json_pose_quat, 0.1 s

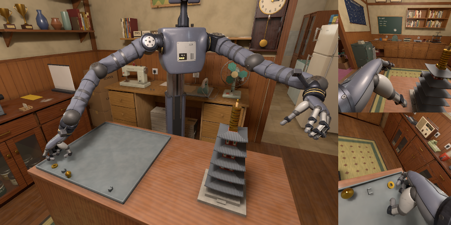R 391 -739 34, 7 7 -100, 3 -100 -7, 24, tips 16 20 107, 16 74 107, 7 43 74, -10 40 65, -21 39 59. L 787 145 293, 3 -70 -71, -93 24 -28, 96, tips 15 12 123, 21 -106 124, 4 -106 125, -13 -107 122, -28 -104 102. Base. Camera 1151 -387 580, -88 23 -42, 26 97 -1
{"right": {"position": [0.391, -0.739, 0.034], "rotation": [0.034, -0.999, -0.014, -0.034], "gripper": 0.024, "thumb": [0.016, 0.020, 0.107], "index": [0.016, 0.074, 0.107], "middle": [0.007, 0.043, 0.074], "ring": [-0.010, 0.040, 0.065], "little": [-0.021, 0.039, 0.059]}, "left": {"position": [0.787, 0.145, 0.293], "rotation": [0.202, 0.527, -0.761, 0.321], "gripper": 0.096, "thumb": [0.015, 0.012, 0.123], "index": [0.021, -0.106, 0.124], "middle": [0.004, -0.106, 0.125], "ring": [-0.013, -0.107, 0.122], "little": [-0.028, -0.104, 0.102]}, "base": [0.000, 0.000, 0.000]}

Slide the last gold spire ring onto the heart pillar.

{"right": {"position": [0.391, -0.748, 0.029], "rotation": [0.006, -0.999, -0.015, -0.035], "gripper": 0.022, "thumb": [0.016, 0.021, 0.107], "index": [0.016, 0.073, 0.108], "middle": [0.007, 0.043, 0.075], "ring": [-0.010, 0.040, 0.066], "little": [-0.021, 0.039, 0.060]}, "left": {"position": [0.786, 0.145, 0.293]}}
